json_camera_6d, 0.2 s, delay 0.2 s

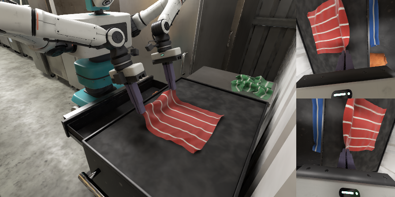R -27 41 602, 32 88 36, 74 1 -68, 3. L 112 -52 752, 24 94 26, -74 0 68, 3. Base. Camera 1382, 0 -85 -53
{"right": {"position": [-0.027, 0.041, 0.602], "rotation": [0.598, -0.476, 0.644, 0.736, 0.008, -0.677], "gripper": 0.003}, "left": {"position": [0.112, -0.052, 0.752], "rotation": [-0.634, 0.354, -0.688, -0.737, -0.005, 0.676], "gripper": 0.003}, "base": [0.000, 0.000, 0.000]}

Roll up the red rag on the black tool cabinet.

{"right": {"position": [-0.061, 0.060, 0.645], "rotation": [0.610, -0.473, 0.635, 0.778, 0.206, -0.594], "gripper": 0.005}, "left": {"position": [0.078, -0.034, 0.794], "rotation": [-0.622, 0.356, -0.697, -0.780, -0.201, 0.593], "gripper": 0.005}, "base": [0.000, 0.000, 0.000]}
